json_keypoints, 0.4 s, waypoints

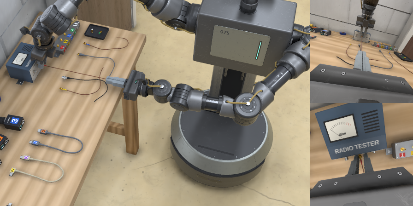R 413 -717 51, -2 -24 -97, -100 -1 2, 15. L 413 -439 47, 3 -100 -1, -100 -3 -1, 0. Camera 1408 40 1358, -58 -17 -80, -29 96 0
{"right": {"points": [414.6, -687.7, 167.3, 430.0, -716.6, 50.6, 395.3, -716.8, 51.2]}, "left": {"points": [409.5, -318.7, 47.7, 402.4, -438.9, 46.6, 422.8, -438.4, 46.8]}}

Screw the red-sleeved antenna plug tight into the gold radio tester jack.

{"right": {"points": [433.6, -686.5, 164.3, 427.3, -715.5, 47.3, 402.0, -715.6, 51.6]}, "left": {"points": [409.6, -318.4, 47.3, 401.1, -438.7, 46.5, 424.3, -438.1, 46.6]}}
